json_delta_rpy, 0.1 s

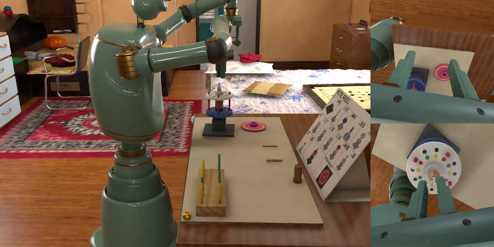R 409 37 274, 0 0 -100, 70 -71 0, 16. L 462 345 374, 1 -1 -100, 99 -11 1, 52. Base. Camera 382 -1775 730, -7 93 -35, 100 6 -3

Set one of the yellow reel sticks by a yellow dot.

{"right": {"position": {"x": 2.1, "y": -22.6, "z": -5.2}}}
